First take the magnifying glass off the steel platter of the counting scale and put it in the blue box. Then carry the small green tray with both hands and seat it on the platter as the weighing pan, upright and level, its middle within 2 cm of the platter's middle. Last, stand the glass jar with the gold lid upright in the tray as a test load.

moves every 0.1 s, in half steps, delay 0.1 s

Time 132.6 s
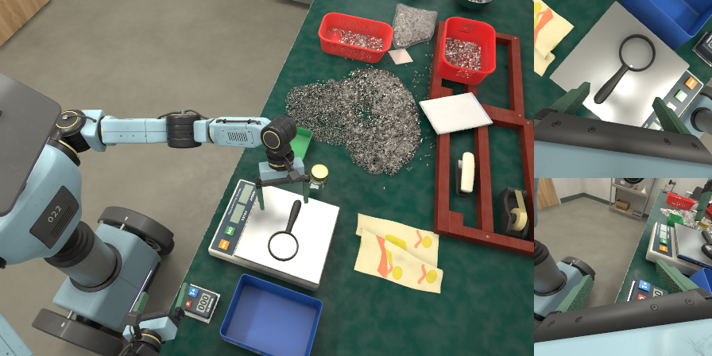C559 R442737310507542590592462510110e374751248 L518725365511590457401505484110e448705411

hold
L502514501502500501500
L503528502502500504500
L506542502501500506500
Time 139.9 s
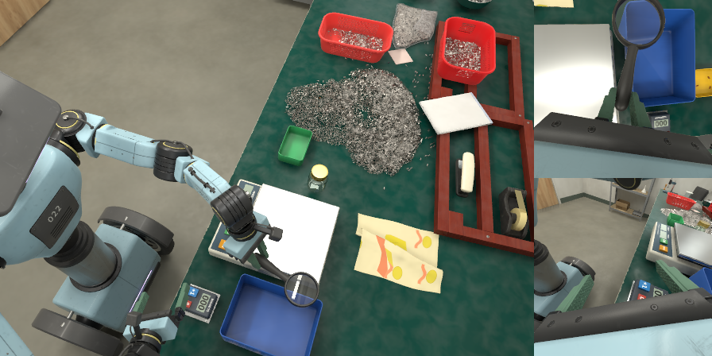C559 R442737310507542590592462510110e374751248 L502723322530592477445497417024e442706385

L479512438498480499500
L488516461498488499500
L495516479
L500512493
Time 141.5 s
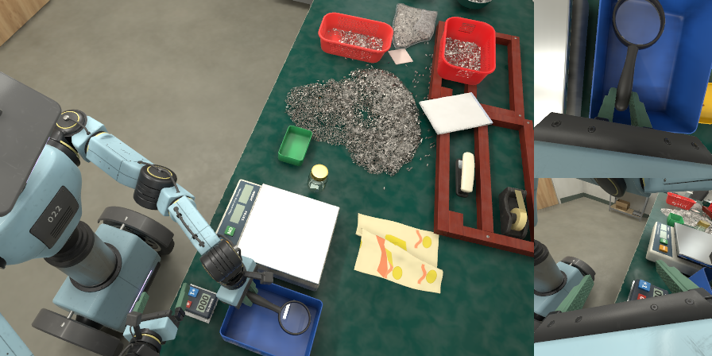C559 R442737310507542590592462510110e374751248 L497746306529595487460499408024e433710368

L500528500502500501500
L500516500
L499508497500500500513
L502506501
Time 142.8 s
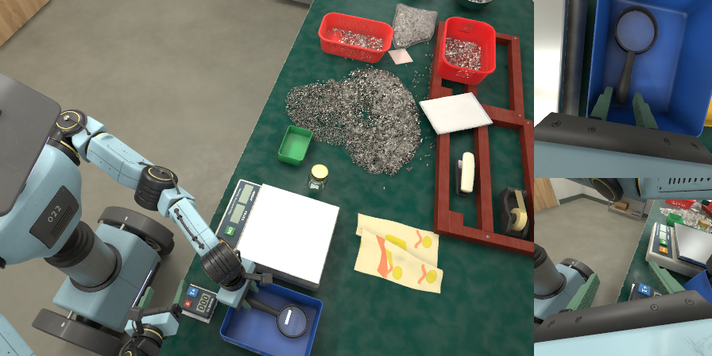C559 R443736313509542590593463508080e375751249 L497744306530594487461500408037e433710369

R516492562502510508468 L508398524496496488500
R520492567502512508500 L516420554496496492500e533482554
R518490566502514508500 L522448582496498495500
R517490567502514508500 L527478600499498494500
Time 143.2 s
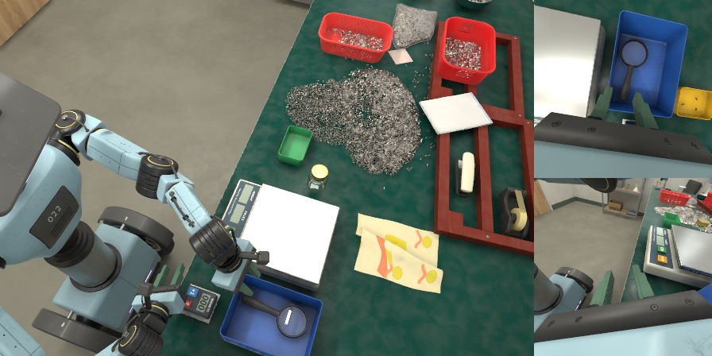C559 R446735326513542590595468502033e380751254 L499723312539591485463500407037e436703375

R518492566500514510500 L527496603499498494500
R518494566500514510500 L529504607498498496500
R520494567503514509500 L528504608498498496500
R518494566503516509500 L528502608498498496500
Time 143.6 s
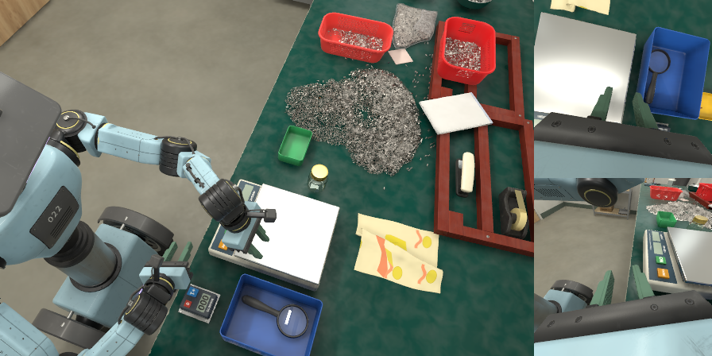C559 R450733341519543588596475492033e386750260 L505720334543589484465500406037e445711395

R518494566500516510500 L529502607498498496500
R518494566500514510500 L529502604498498496500
R520496567502514511500 L528502606501498496500
R520496564503516509500e525496546 L528502606501498496500e497510580
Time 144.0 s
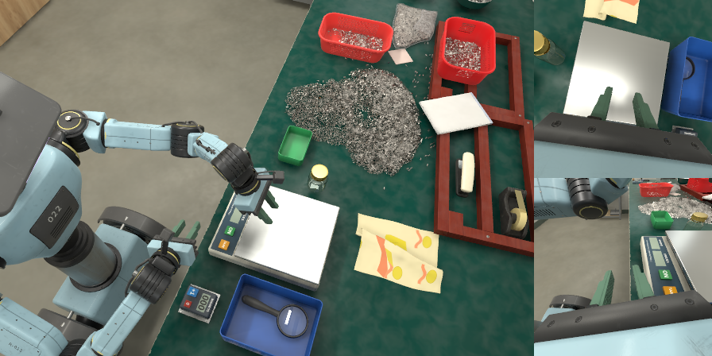C559 R454732355525544586597483481033e392748267 L511720358546587483466499406037e448717414

R518498566502514508500 L528502606498498496500
R518500566502514508500 L525506606
R520500564500514510500 L525508606499500497500
R520500564502514508500 L522508607
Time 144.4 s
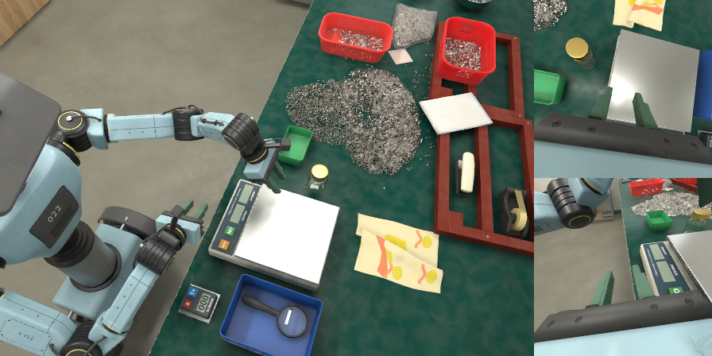C559 R459732370531544584595490470033e397746277 L516721381549586483467500406037e447720430

R520502567502514508500 L521512608
R521504565502512508500 L522512607
R520504567502510508500 L521512608
R518506566501510506500 L519510607498498499500
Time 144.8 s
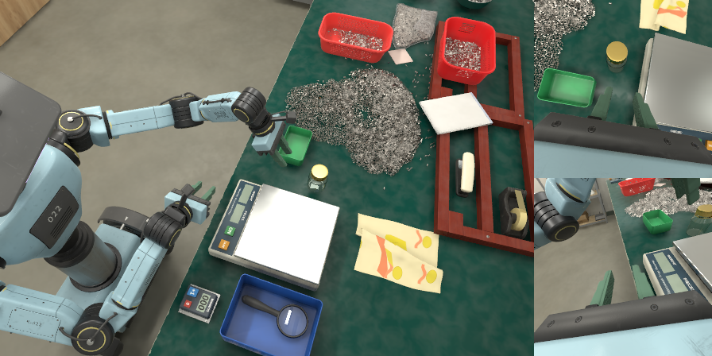C559 R463732384536546581592496461033e402743288 L521723404550585483467500406037e443722444

R520506564501508506500 L519512607
R518510563501504503500 L520512606
R518510563 L522512607501500498500
R517512557 L523518605
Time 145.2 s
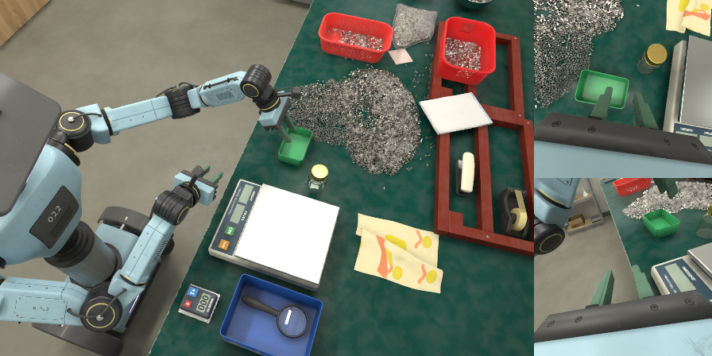C559 R467733398538547579590500456033e404740301 L525726427550585482468500405037e439722453

R515512549e507474536 L523528598
R513514538e508470520 L524544572
R511514527e505476513 L522556542
R505512518e502490511 L518552517
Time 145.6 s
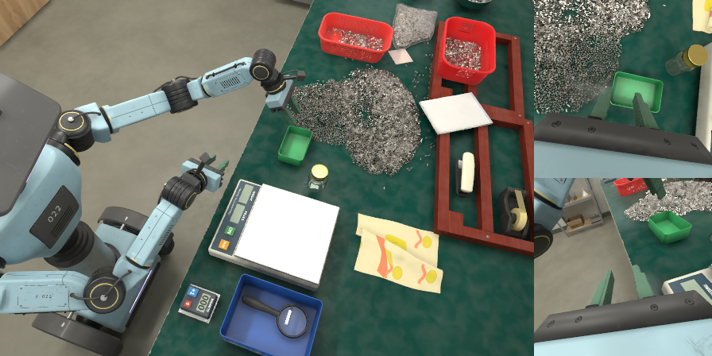C559 R471736409539547579590500456033e406735309 L530732447551584482467500405037e437720457

R503510509e500498507 L511536502
L505518496
L501506498498500499500
R500500500
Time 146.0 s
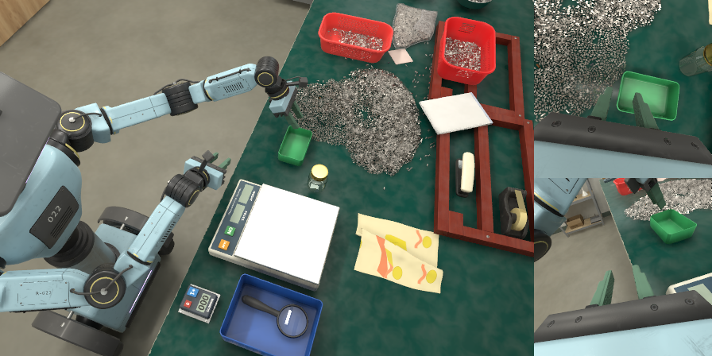C559 R472738411539547579590500456033e406733311 L533740449551584483467500405037e436723457

hold
L503500499
L506510499
L508524498
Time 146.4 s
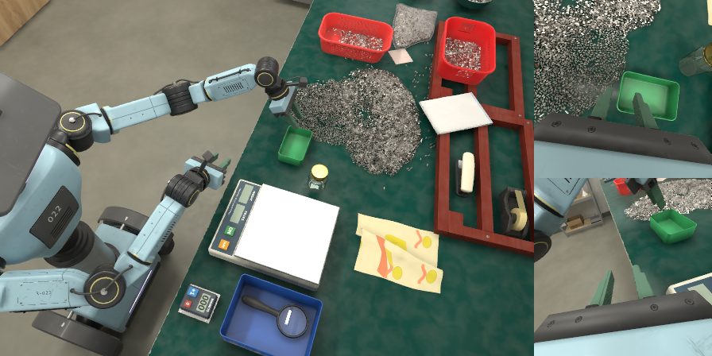C559 R472738411539547579590500456033e406733311 L533740450551584482467500405037e436723457

L514540497
L517546497
L514540500
L510528500
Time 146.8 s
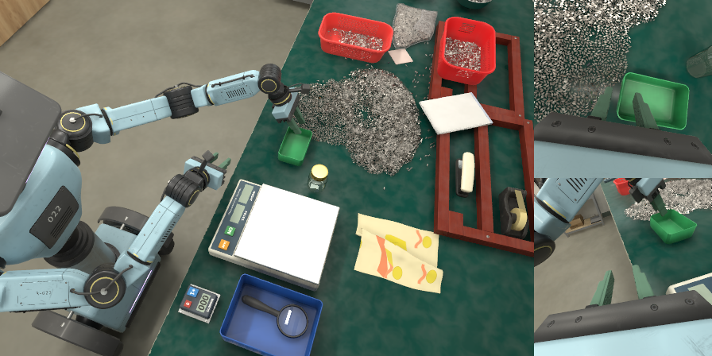C559 R472738411539547579590500456033e406733311 L536747449551584482467500405037e437725455

L506516499
L503508499
hold
hold
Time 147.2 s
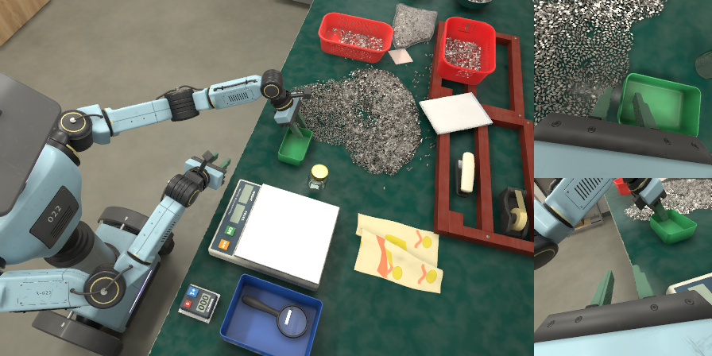C559 R471738411539547579590500456033e406733311 L538752449551584482467500405037e438726453

L500498500500500500463
hold
L500500500
hold
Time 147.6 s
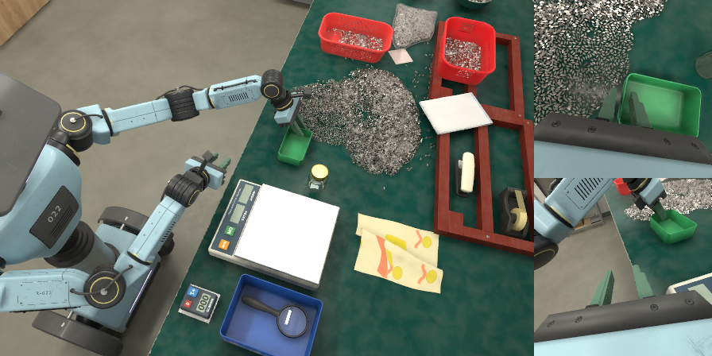C559 R472738411539547579590500456033e406733311 L538752449551584482467500405016e438726453

hold
hold
hold
hold
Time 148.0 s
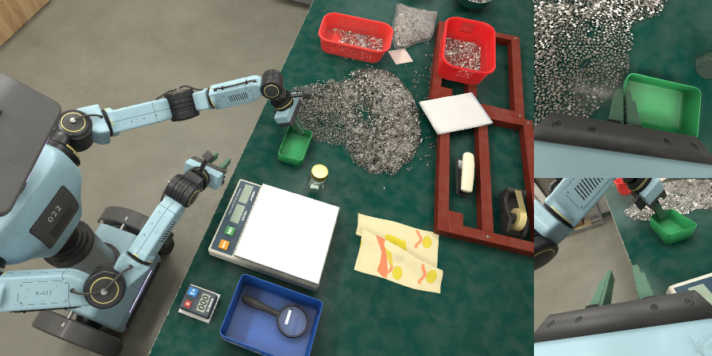C559 R471738411539547579590500456033e406733311 L538752449552584482468500405002e438726453

L489502495
L476502489500502500500e476516532
L458502484500504500500
L441504477500506500500
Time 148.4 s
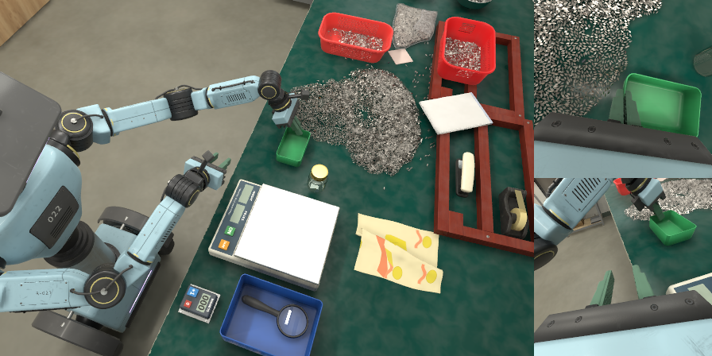C559 R471738411539547579590500456033e406733311 L535752448552584482467500406002e435728457

L431504470500506500500
L425504468499506502500
L423504467499508502500
L423504467499508502500
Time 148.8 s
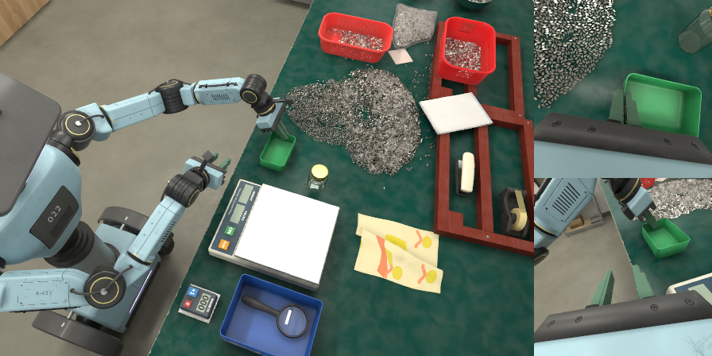C559 R472738411539547579590500456033e406733311 L521752442551584480464500407002e425733469

L425504468500508500500
L426504467500508500500
L435504471
L446504476
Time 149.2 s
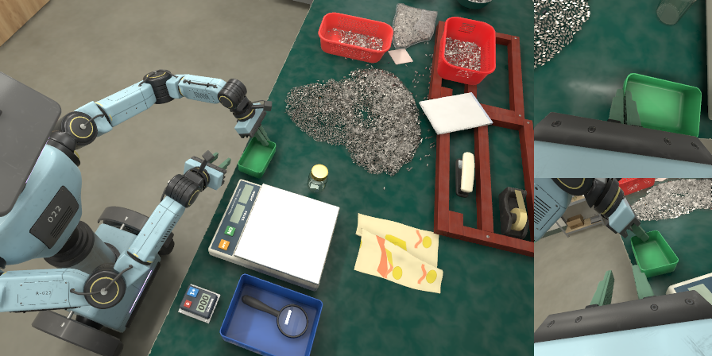C559 R471738411539547579590500456033e406733311 L505752435550584478459500409002e415731479

L462502484
L475502490
L487502494
L492502497
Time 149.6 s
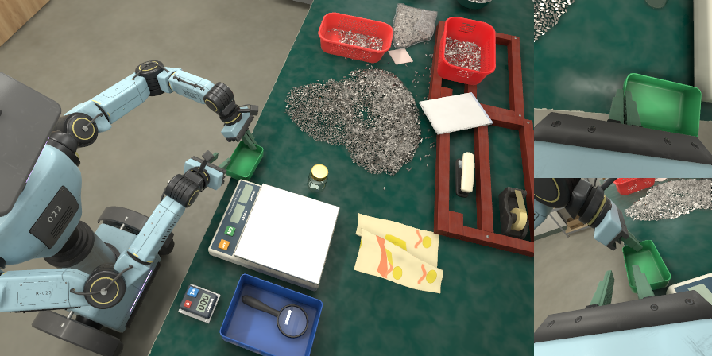C559 R471738411539547579590500456033e406733311 L496752431550584477458500409002e409727484

hold
hold
hold
Re503490495
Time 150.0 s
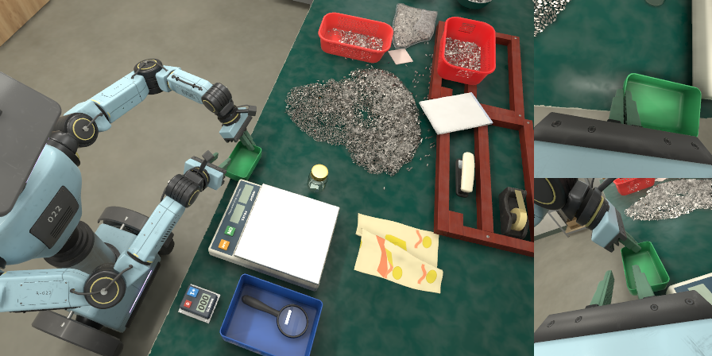C559 R471738411539547579590500456033e406733311 L495752431550584477458500409002e409726484

Re508470484
R500500500e512454479
Re511452481
R499498502e507454486
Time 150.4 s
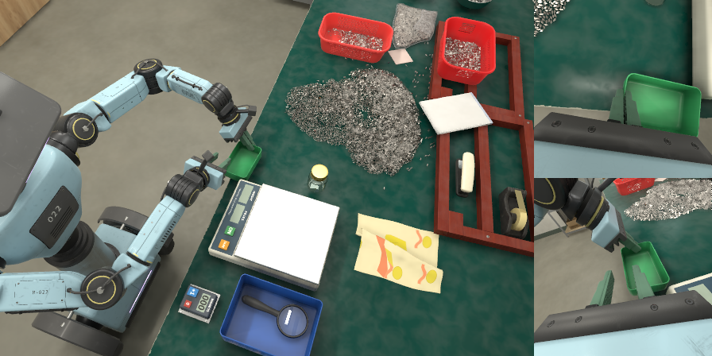C559 R471738411539547579590500456033e407728308 L495752431550584477458500409002e409726484

R502502501e506458492
R503514507e502482504
R505528513500498500500e499506516
R507540522500496500500
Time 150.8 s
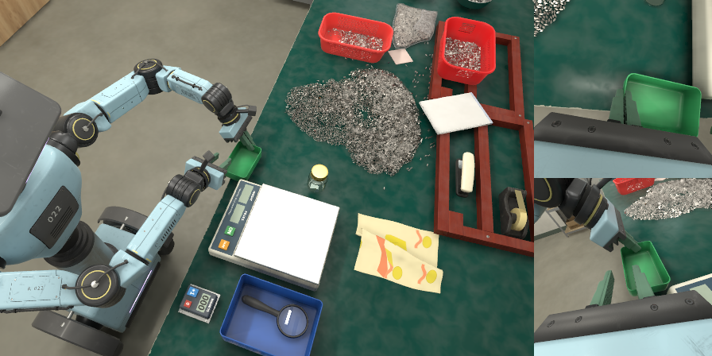C559 R472741412539547579590500456033e409720307 L495752431550584477458500409002e409726484

R510544521500496500500
R508536517
R507524512
R504514508
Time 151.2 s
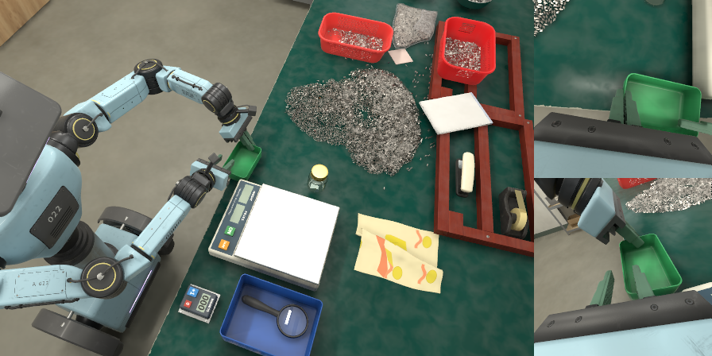C559 R474748416537547580591500458033e407725313 L495752431549584477458500409002e409726484

R502508504
hold
R500502500
R500502500500500500466
hold
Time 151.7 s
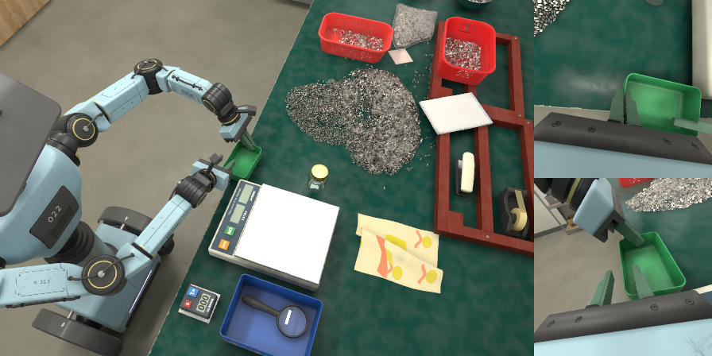C559 R474750417537547580591500458033e407726314 L495752431549584477458500409002e409726484

hold
hold
hold
hold
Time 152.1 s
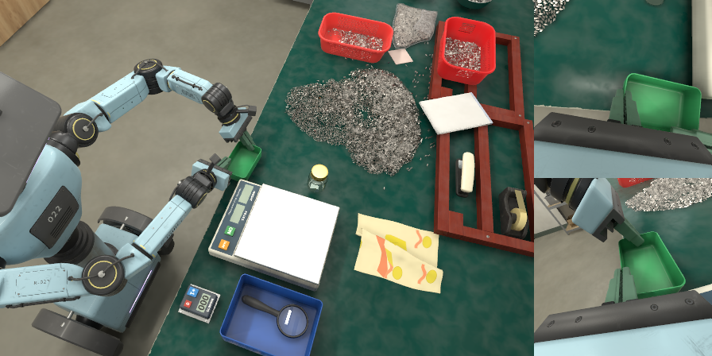C559 R474750417537547580591500458002e407727314 L495752431549584477458500409002e409726484

hold
L502500501500500500500
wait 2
R499494502 L500496500
R499486502 L500488500
R497474501 L500474500
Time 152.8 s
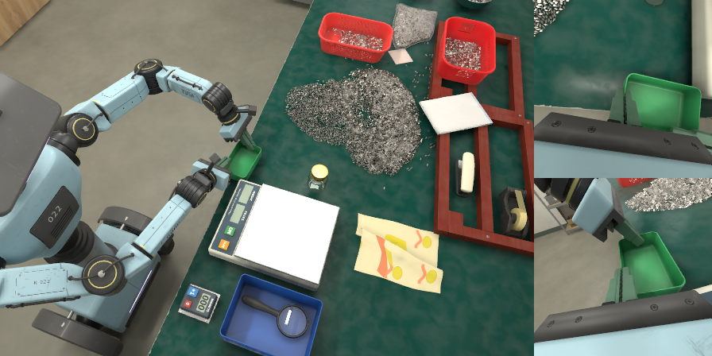C559 R474749417537547580591500458002e407726314 L495751431549584477458500409002e409726484

R497462501 L497462501
R494438501 L497438501
R493416500 L497418498
R500410490500502500500 L505412486500502500500
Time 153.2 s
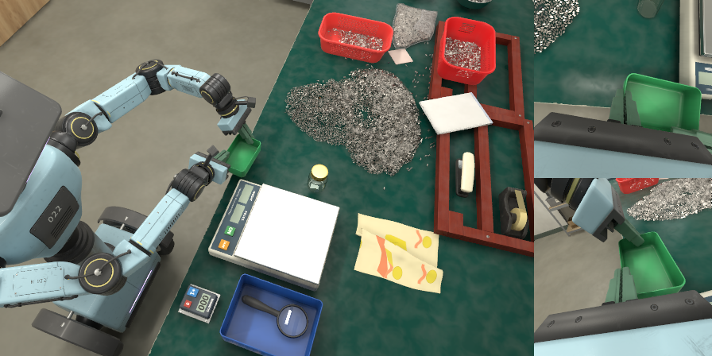C559 R473739417538547580590500457002e408721314 L494741431549584477457500410002e411725483

R508416477500504500500 L515416471500506500500
R522436457502506501500 L529436450501508498500
R533458440503508499500 L540458430501508498500
R541480429503508499500 L548480419500510500500
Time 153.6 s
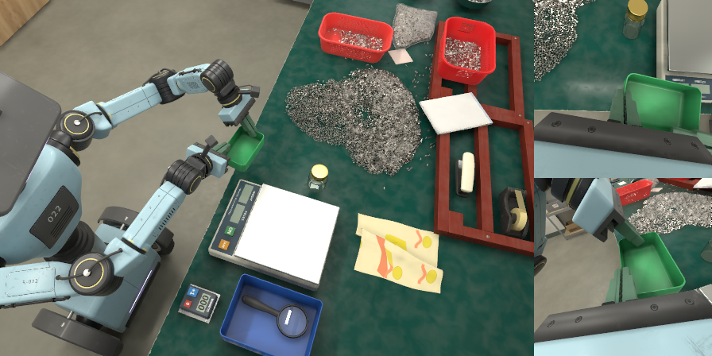C559 R477723410541547578588500453002e408711311 L498725423548584474453500412002e423726473

R544492428500508500500 L550494418498510499500
R543500430500510500500 L550500418498510499500
R543500430500510500500 L550502418499512497500
R544502428500510500500 L550502415499512497500
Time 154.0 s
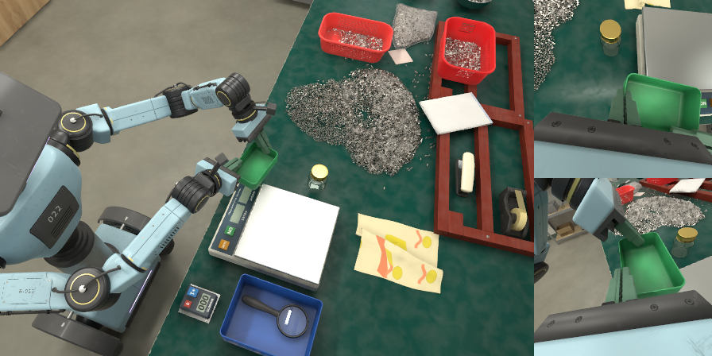C559 R486721395547547574584500446002e409710302 L508723406545584471446499416002e436726456

R544502428502510501500 L550502415501510498500
R544502428503512499500 L550500415501510498500
R544500428500510500500 L550500415498512499500
R545502429500510500500 L549502417498510499500
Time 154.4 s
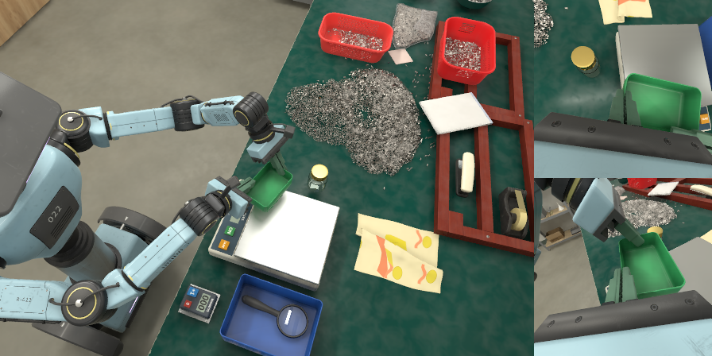C559 R496721378554547570579500439002e408711296 L519723388542584467439500421002e444722440

R545502429500510500500 L549502417499510497500
R543506433500508500500 L547504420499508497500
R540508438500508500500 L542508427498508499500
R534516450500506500500 L536514440499506497500
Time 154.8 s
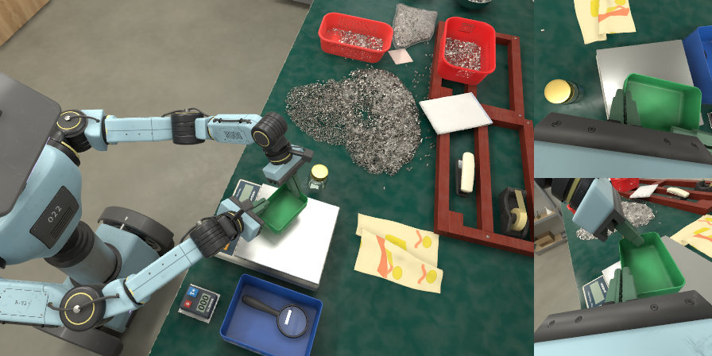C559 R506722363558547566575500434002e408711293 L530724370540584464433500426002e448714421

R526520462500504500500 L526520455501504498500
R514524483 L514522476
R505520496 L505520489
R501514503 L499514497498500499500
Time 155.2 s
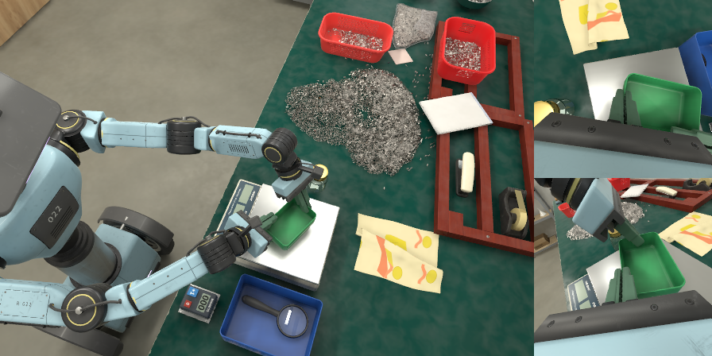C559 R510726355560547564573500431002e408713294 L534728362539584463431500427002e448708408

hold
L500500500
hold
hold
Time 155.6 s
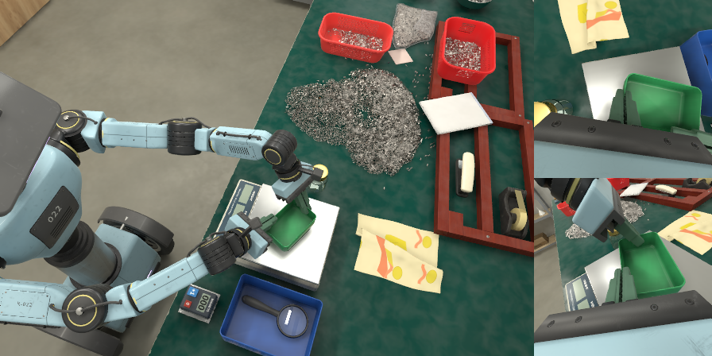C559 R510727355560547564573500431002e408714293 L534729362539584463431500428002e448709408

R499510504 L498508499
R499518504 L498516499
R501522503 L501522498
R499520504 L500520500
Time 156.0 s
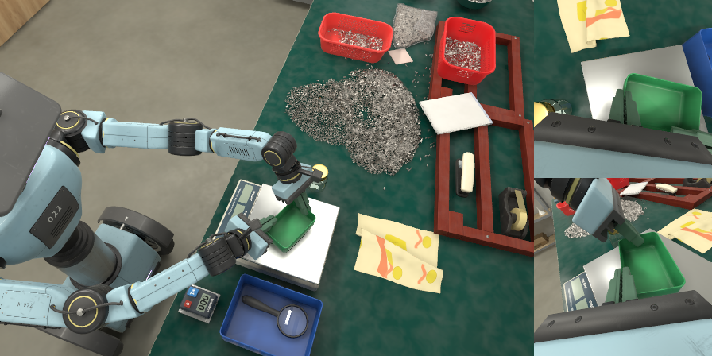C559 R510729355560547564573500431002e408715293 L534731362539584463431500427002e448711409

R499516504 L498514499
R499510504500500500528 L498510499500500500528
hold
R499504502 L500502500
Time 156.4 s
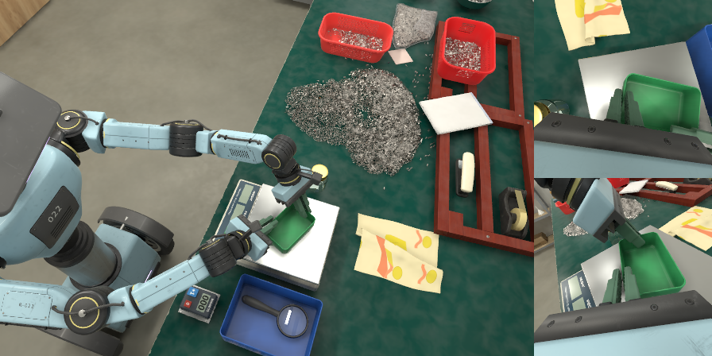C559 R510732356561547564573500431015e408716293 L534734362539584463431500428015e448713409

hold
hold
hold
R494484494 L497484505
R485466483 L493466510
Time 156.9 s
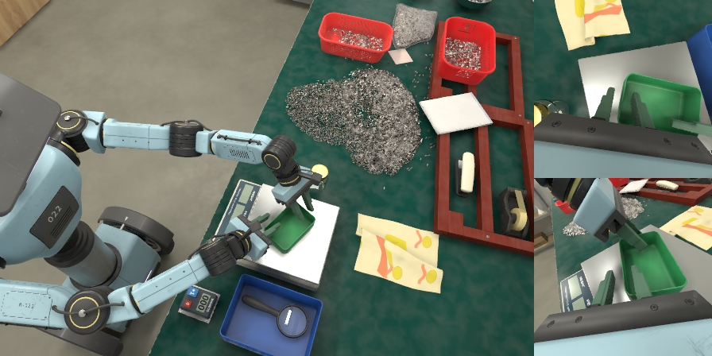C559 R510732356560547564573500431030e408717293 L534734362539584463431500428030e448713409

R466448465499502502500 L492444526498492499500
R448442448496506507500 L494436544500482500540
R433452435492514512500 L506450567500472500540
R421474427490520515500 L514472579500466500540
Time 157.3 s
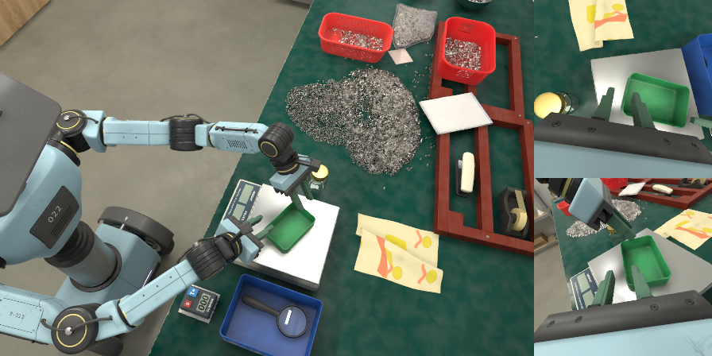C559 R504723349561549562571501430030e406712280 L533724368542584465436500423037e448710413

R417496422488522518500 L521496584500464500540e501498542
R413508422487522520500 L523506581500464500529
R411512421487524520500 L524514582500462500500
R415514423487524520500 L525520577500464500500
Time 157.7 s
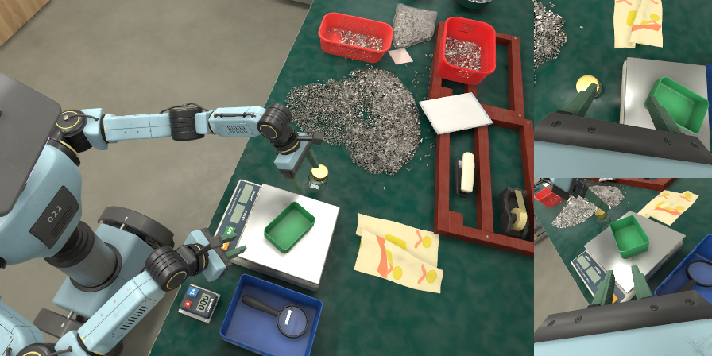C559 R486720333563561547559502419030e395703259 L537721385549584477458500409094e448709422

R423512431488520518500 L524532565503470499500
R434510444490514515500 L524542547503476499500
R453508459493508510500 L518538524500486500500
R472506474496506507500 L510526507
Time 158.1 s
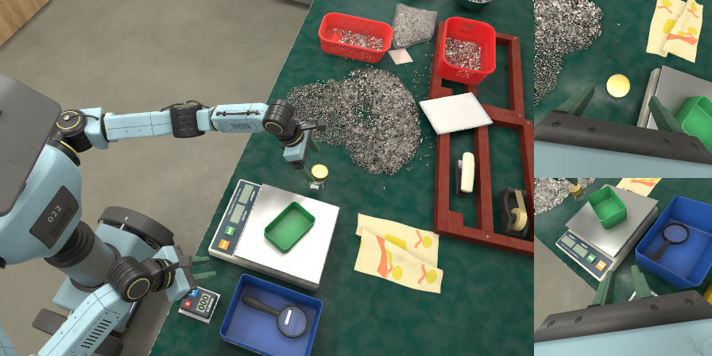C559 R469722318561572532546501411030e385698247 L542728399553584489480500402095e448712425

R486504488 L504514501
hold
R500500500
hold
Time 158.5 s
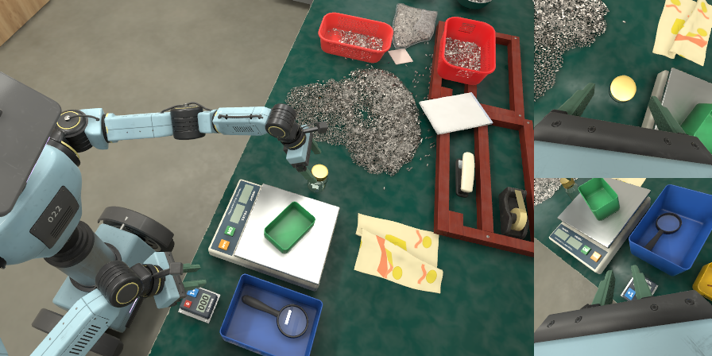C559 R465723314560574529543500410030e382698245 L543731400553584490482500402095e448713425

L500502500
L504512498
L508526498
L515546496
L517560497
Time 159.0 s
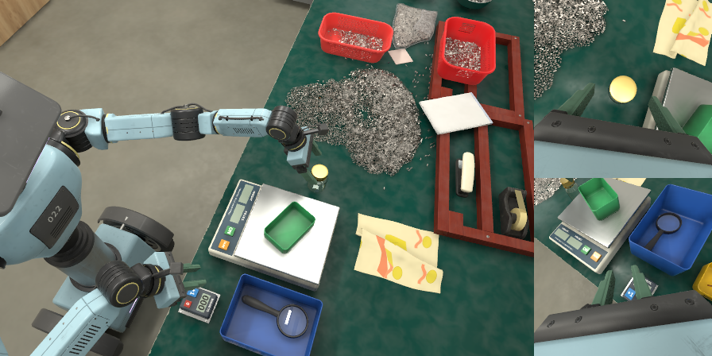C559 R465723314560575529543500410030e382698245 L544734400553584490482500402095e448714424

L513552495
L509534497
L506518499
L503510499
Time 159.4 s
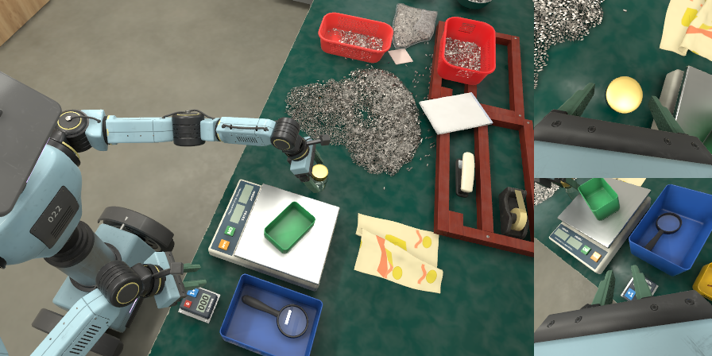C559 R465723314560575529543500410030e382698245 L547744399553584490482500402095e448717421

hold
hold
L500500500500500500460
L500500500500500500460
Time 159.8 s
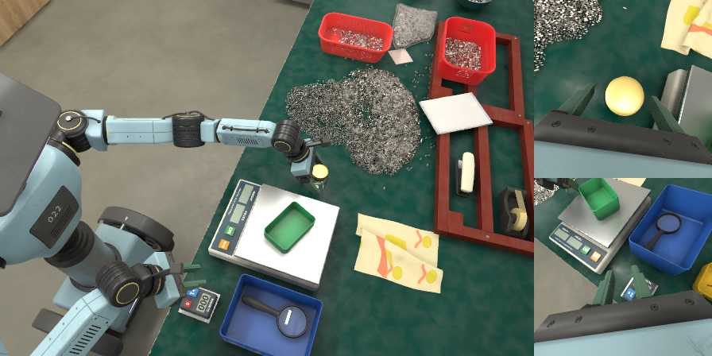C559 R465723314560575529543500410030e382698245 L548745399553584490482500402095e448718421

L500500500500500500464
hold
hold
hold
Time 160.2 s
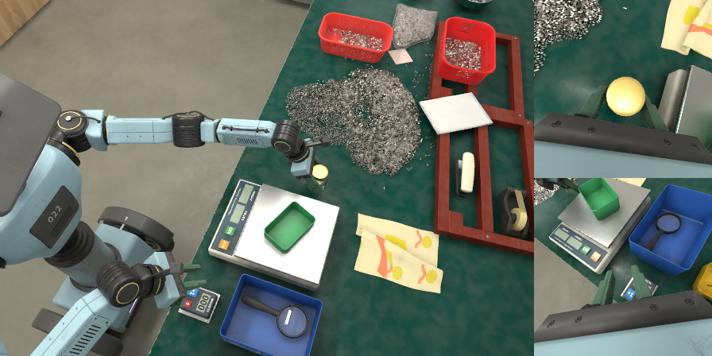C559 R465723314560575529543500410030e382698245 L548745399553584490482500402059e448718421

hold
L500500500500500500490
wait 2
L497484501
L494464501
L489434502
L483414500
